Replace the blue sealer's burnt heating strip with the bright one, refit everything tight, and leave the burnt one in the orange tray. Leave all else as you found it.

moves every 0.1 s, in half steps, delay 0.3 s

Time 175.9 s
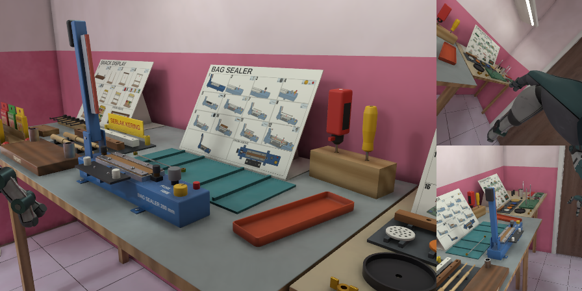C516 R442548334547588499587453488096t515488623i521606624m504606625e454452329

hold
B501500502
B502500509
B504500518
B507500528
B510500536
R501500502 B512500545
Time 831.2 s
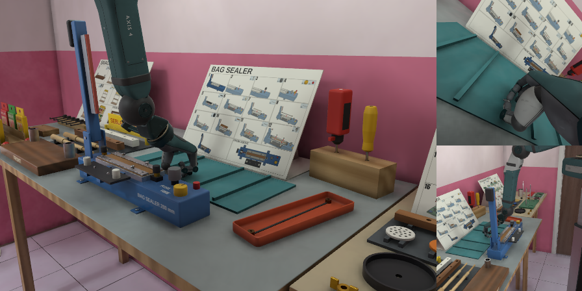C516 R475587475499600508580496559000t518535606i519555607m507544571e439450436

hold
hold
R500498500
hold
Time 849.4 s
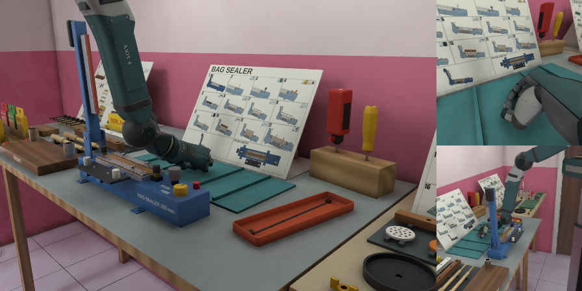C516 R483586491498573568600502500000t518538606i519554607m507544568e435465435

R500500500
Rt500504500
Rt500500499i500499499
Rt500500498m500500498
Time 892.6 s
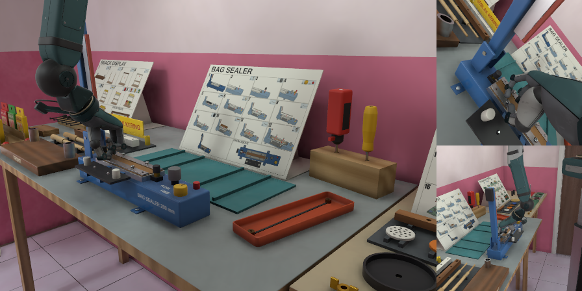C516 R435570463507600499553497585000t510537605i526554607m507544570e428431449

Rt505505498
Rt505505497i497494496
Rt506506497
Rt506506496i497494496
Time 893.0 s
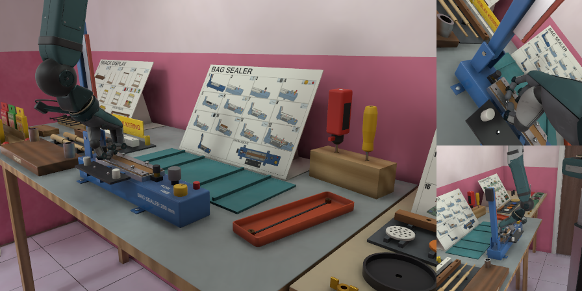C516 R435570463507600499553497585000t512537606i524554608m507544570e428431449

Rt506506496
hold
hold
Rt502499500i499500499
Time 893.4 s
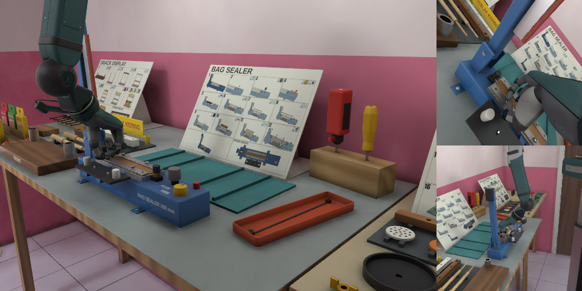C516 R435570463507600499553497585000t516537606i521555608m507544570e428431449

Rt502498500i499504499
Rt502497500i499505499
Rt499498500i501504500
Rt494499500i504501500
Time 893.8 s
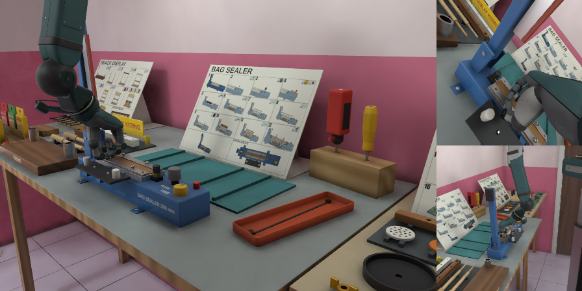C516 R435570463507600499553497585000t518536605i519555608m507544570e428431449

Rt491501500i507498500
Rt491502500i508497500
Rt495502500i504496500
Rt500505499i499494498
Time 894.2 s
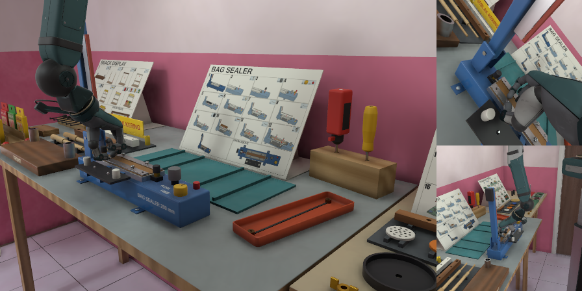C516 R435570463507600499553497585002t516534605i521559608m507544570e428432449

Rt505508498i496491497
Rt506508498i495492497
Rt506505499
Rt506505498
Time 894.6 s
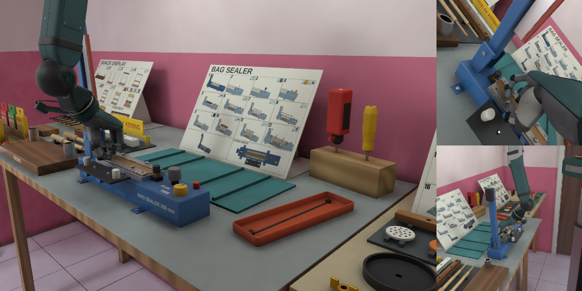C516 R435570463507600499553497585000t510537605i526554607m507544570e428431449

Rt506505497
Ri497495496
Rt506506496
hold
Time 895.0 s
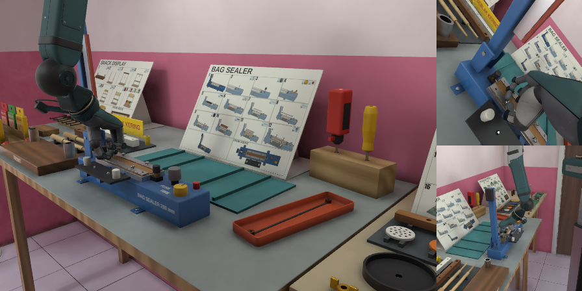C516 R435570463507600499553497585000t513537606i524554608m507544570e428431449

Rt506507496i499494496
hold
hold
Rt501498499i499502499
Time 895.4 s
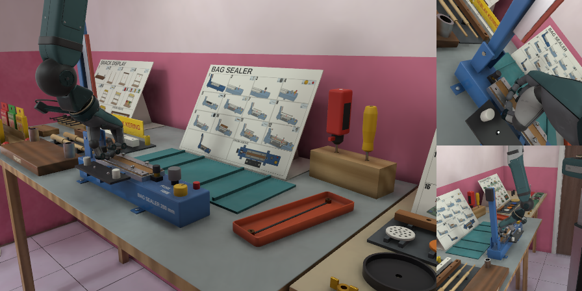C516 R435570463507600499553497585000t517537606i520555608m507544570e428431449

Rt502497499i499505499
Rt501497499
Rt496498500i503503500
Rt492500500i507499500
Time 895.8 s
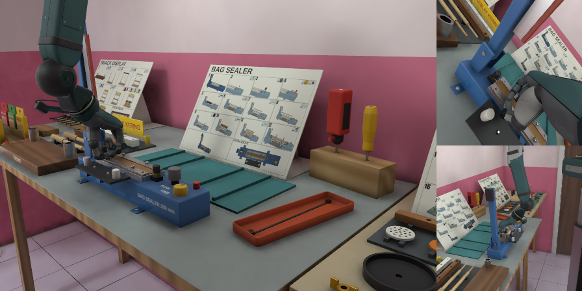C516 R435570463507600499553497585000t518536605i519556607m507544570e428431449

Rt490501500i508497500
Rt493502500i506496500
Rt498504500i501495499
Rt504507499i497492498
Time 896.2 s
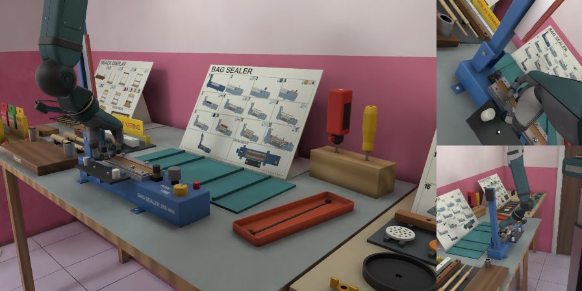C516 R435570463507600499553497585002t514534605i523559607m507544570e428431449

Rt506509498i495491497
Rt506505499i496494498
hold
Rt506505497
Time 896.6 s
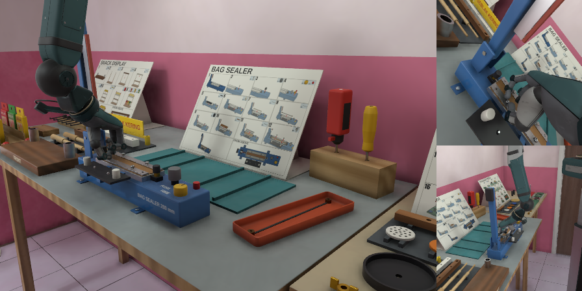C516 R435570463507600499553497585000t511538605i525553607m507544570e428431449

Ri497495496
Rt506505497i497495496
Rt507506496i497495496
hold
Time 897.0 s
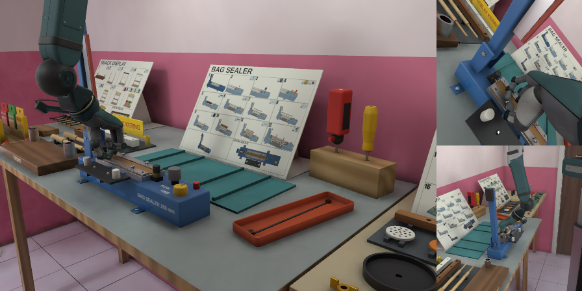C516 R435570463507600499553497585000t512538606i524553608m507544570e428431449

hold
Rt504507496i499494496
Rt502499500i498501500
Rt502498499i498504499
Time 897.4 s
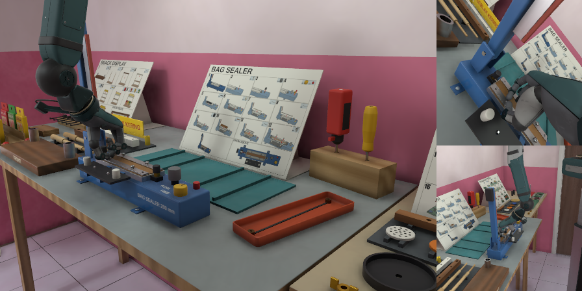C516 R435570463507600499553497585000t516537606i520555608m507544570e428431449

Rt501497499i499505499
Rt498497500i502504500
Rt494499500i505501500
Rt491501500i508498500
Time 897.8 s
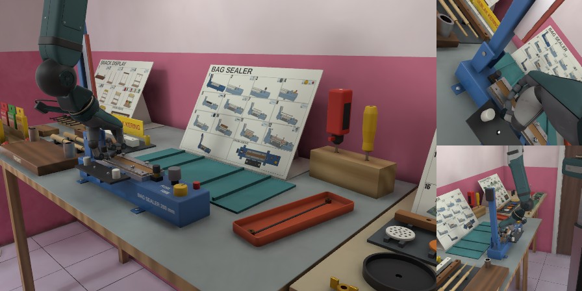C516 R435570463507600499553497585000t518536605i519557607m507544570e428431449

Rt491502500i507496500
Rt496503500i503495499
Rt502506499i499493498
Rt506508498i495491497
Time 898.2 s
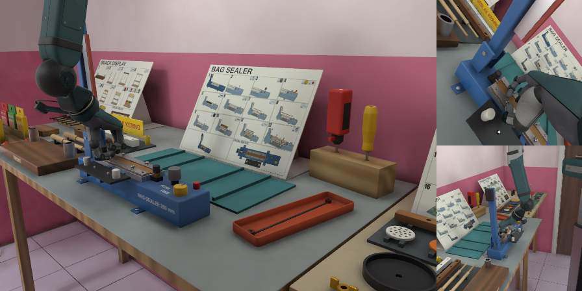C516 R435570463507600499553497585002t512534605i525559607m507544570e428431449

Rt507506499
hold
Rt506505498
hold
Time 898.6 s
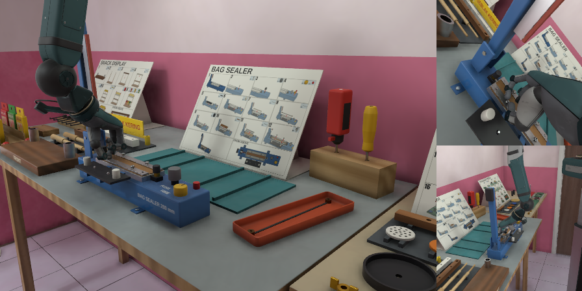C516 R435570463507600499553497585000t510538605i525553607m507544570e428431449

Rt505506496i497495496
Rt505506496i496495496
Rt506506496
Ri498494496
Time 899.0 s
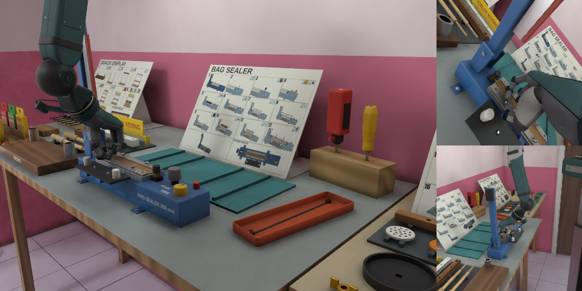C516 R435570463507600499553497585000t514537606i524553608m507544570e428431449

Rt505507496
Rt503506496
Rt501503498i500497498
Rt501499499i499503499
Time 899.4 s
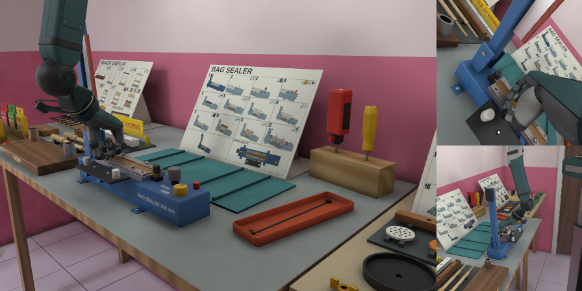C516 R435570463507600499553497585000t517536606i519555608m507544570e428431449

Rt501497499i499505499
Ri499505500
hold
Ri501501500
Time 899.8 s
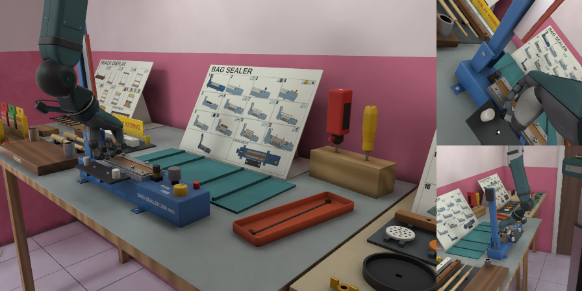C516 R435570463507600499553497585000t518536605i519557607m507544570e428431449

Ri501500500
Ri499500500
Rt499499501i499501500m500500503
Rt499499502i499502501m499500504
Rt499501502i500498501
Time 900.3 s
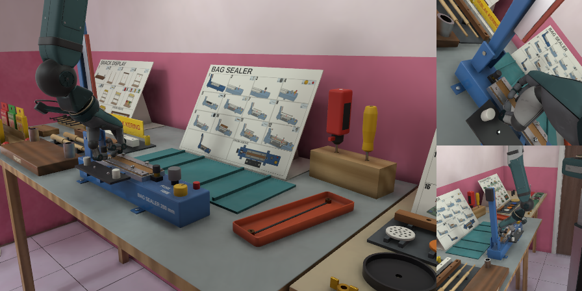C516 R435570463507600499553497585003t519533605i519560607m507544570e428431449

Rt499504501i500496500
Rt500505500i501495500m500500501
Ri501495500
Rt500498500i500495500
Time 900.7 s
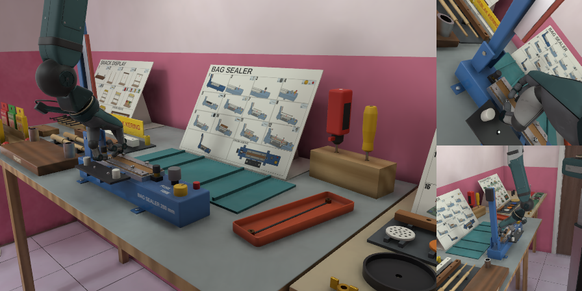C516 R435570463507600499553497585005t518533606i518561608m506543573e428431449

Rt500497500i500495500
Rt500499499i500499499
Rt501502498i501498497m500500498
Rm500500497
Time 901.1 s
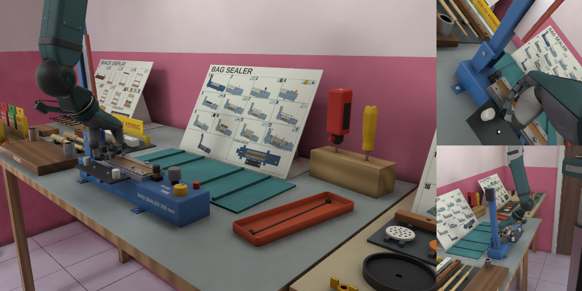C516 R435570463507600499553497585000t518536607i519556608m506543574e428431449

Rt500504499i500496498m500500497
Ri500496499m500500497
Ri501495498m500500497
Rt500504499m500500497
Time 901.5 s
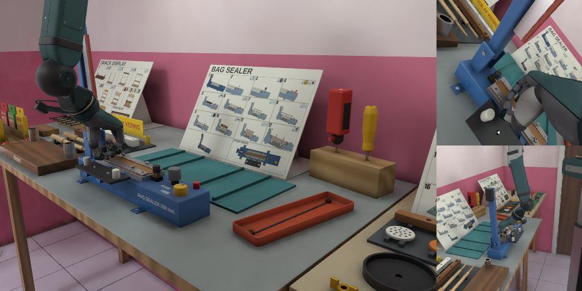C516 R435570463507600499553497585000t518536605i519555607m506543572e428431449

Rt500505498i501494497m500500497
Rm500500497
Rm500500497
Rm500500497
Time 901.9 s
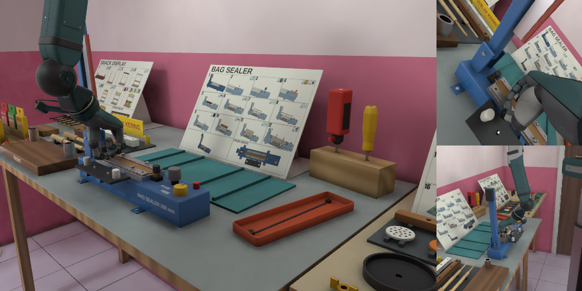C516 R435570463507600499553497585000t518536606i519555608m506543568e428431449

hold
hold
Rm500501499
hold
hold
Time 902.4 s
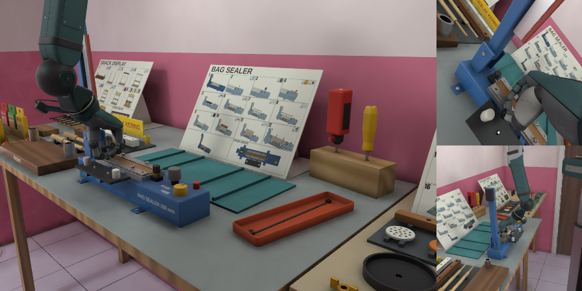C516 R435570463507600499553497585000t518536606i519555608m506544564e428431449

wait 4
Ri501496498m500500501
Rt500499500i500503500m500500502
Rt500497500i501505500m500500503
Rt498497500i503504500m500500503
Rt494498500i505501500
Rt492501500i507498500m500500502
Rt492502500i506497500
Rt497504500i502495500m500500502
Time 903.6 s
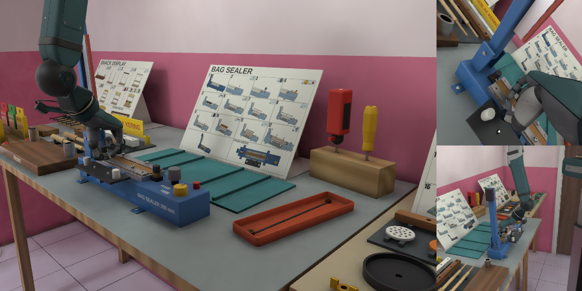C516 R435570463507600499553497585003t517534606i521559608m506544566e428432449

Rt502506499i497493498
Rt506509498i495491497
Rt507506498m500500501
hold
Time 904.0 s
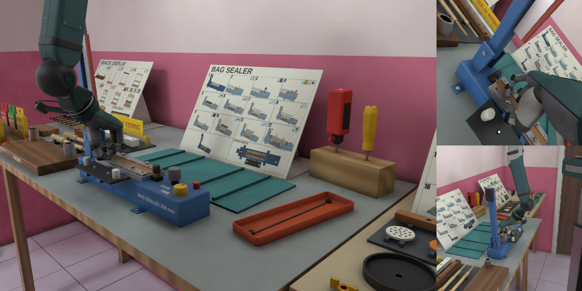C516 R435570463507600499553497585000t509536606i527556608m506544568e428431449

hold
Rt506506497i496495496
Rt506506497
Rt507506496
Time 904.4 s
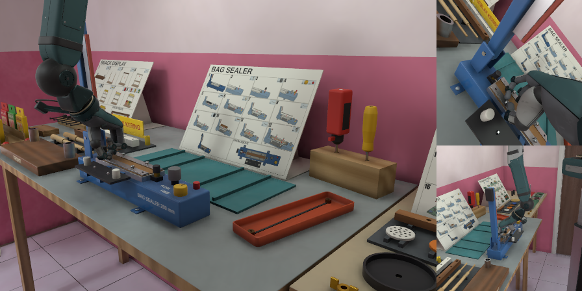C516 R435570463507600499553497585000t511538606i525553608m506544570e428431449

Rt506506496i498494496
Rt506507496m500500501
hold
Rt502499500i500500499
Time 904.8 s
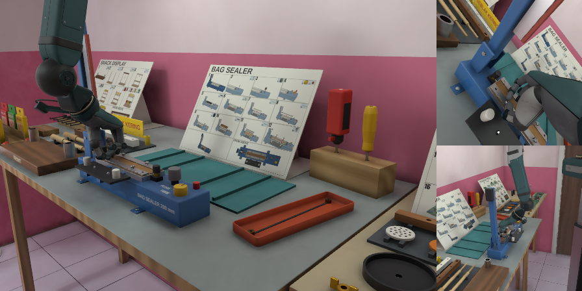C516 R435570463507600499553497585000t514537607i521555609m506544570e428431449

Rt502498499i500503499
Rt502497499i500505499
Rt499497500i501504500
Rt495499500i504502500
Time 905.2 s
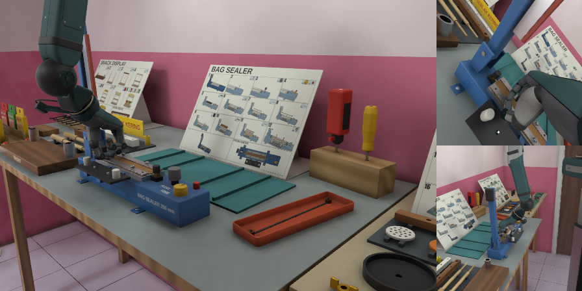C516 R435570463507600499553497585000t517537606i519555608m506544570e428431449

Rt491500500i507498500
Rt491502500i508497500
Rt494503500i504496500
Rt500505500i499494499
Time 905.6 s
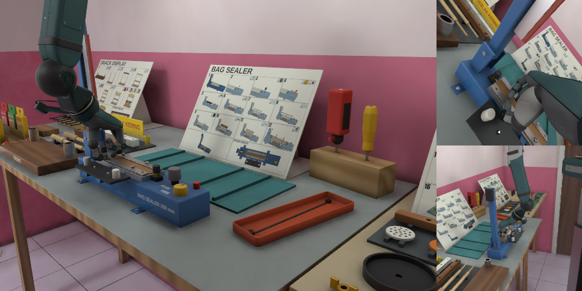C516 R435570463507600499553497585003t517534605i520559608m506544571e428431449

Rt505508498i496492497
Rt506508498i495491497
Rt506505499i497494498
Rt506505498
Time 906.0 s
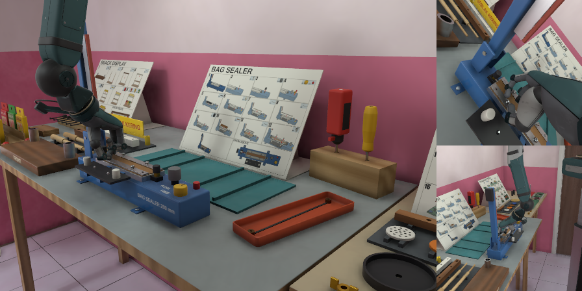C516 R435570463507600499553497585000t509537605i526555607m506544571e428431449

Ri497495496
Rt506506496
Rt506506496i496495496
Rt506506496
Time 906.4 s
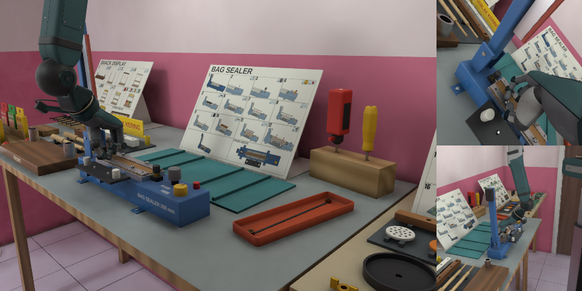C516 R435570463507600499553497585000t512538607i525553608m506544571e428431449

Rt506507496
hold
hold
Rt502498499i499502499
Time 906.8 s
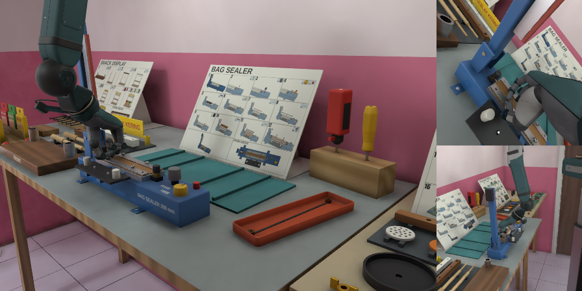C516 R435570463507600499553497585000t515537606i520555609m506544571e428431449

Rt502497499i499505499
Rt501497499
Rt496498500i502503500
Rt493500500i506499500
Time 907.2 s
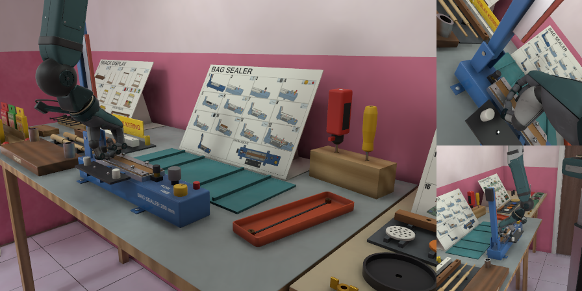C516 R435570463507600499553497585000t518536606i519556608m506544571e428431449

Rt491501501i508497500
Rt493502501i506496500
Rt498504500i502495499
Rt503507499i497493498
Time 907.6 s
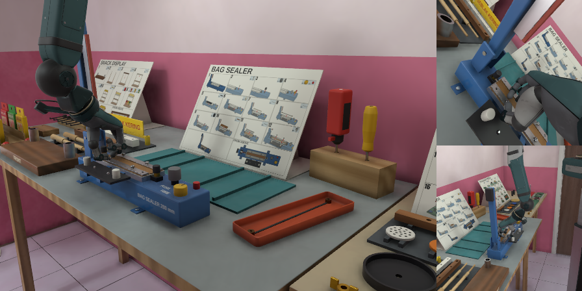C516 R435570463507600499553497585002t514534605i523559608m506544571e428431449

Rt506509497i495491497
Rt506506499i496494498
Rt505505498
Rt506505497i497495497
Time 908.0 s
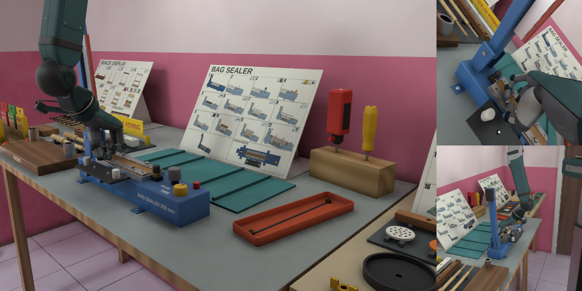C516 R435570463507600499553497585000t510538605i526554607m506544571e428431449

hold
Rt507505496i497495496
Ri497495496
Rt507506496i497494496
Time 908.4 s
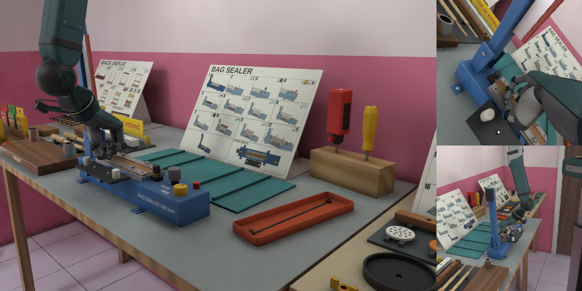C516 R435570463507600499553497585000t512538607i524553608m506544571e428431449

Rt505507496i498494496
hold
Rt501499500i499501500
Rt502498499i500504499
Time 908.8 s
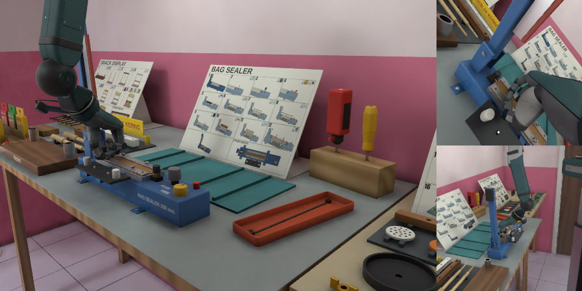C516 R435570463507600499553497585000t516537606i521555608m506544571e428431449

Rt502497499i500505499
Rt499497500i502504500
Rt495499500i505501500
Rt491501500i507498500
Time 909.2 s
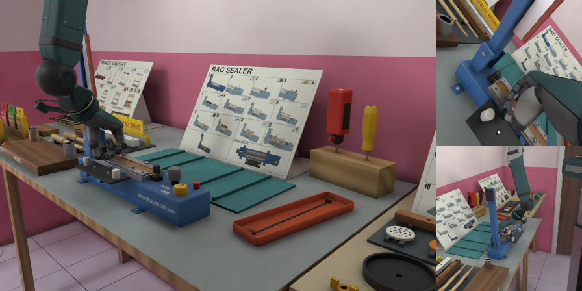C516 R435570463507600499553497585000t518536606i519556608m506544571e428431449

Rt491502500i507496500
Rt495503500i503495500
Rt501506500i499494499
Rt505508498i495492497
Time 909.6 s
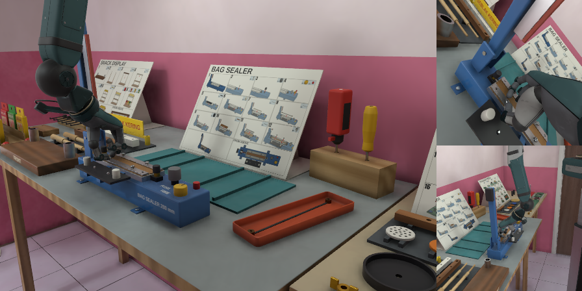C516 R435570463507600499553497585003t514534605i523559608m506544571e428431449

Rt507507498i496493497
hold
Ri497494497
Rt506505497
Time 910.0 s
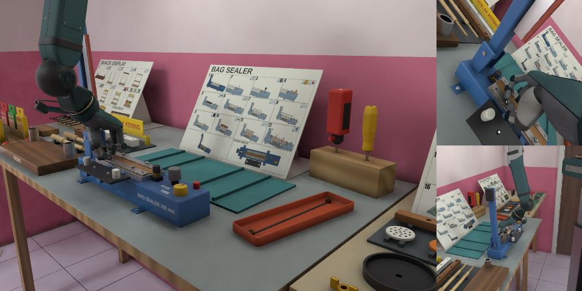C516 R435570463507600499553497585000t510538606i525553607m506544571e428431449

Ri496495496
Rt506506496
Ri497494496
Rt505507496i498494496
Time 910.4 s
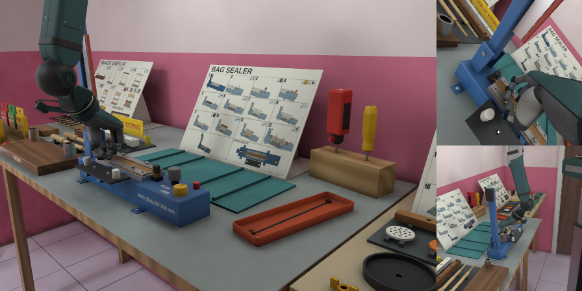C516 R435570463507600499553497585000t513537607i524554608m506544571e428431449

Rt505507496
Rt502500499i499500499
Rt502498499i500502499
Rt501497499i499505499
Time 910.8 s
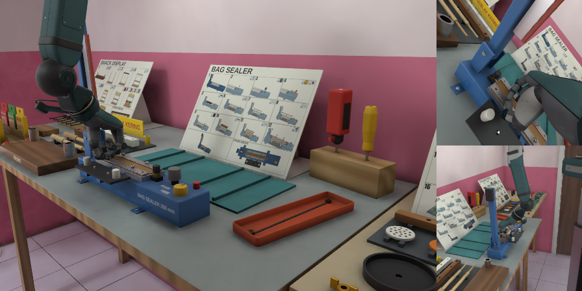C516 R435570463507600499553497585000t516537606i519555608m506544571e428431449

Rt500497500i501504500
Rt496498500i504502500
Rt492500500i507499500
Rt491502500i508497500
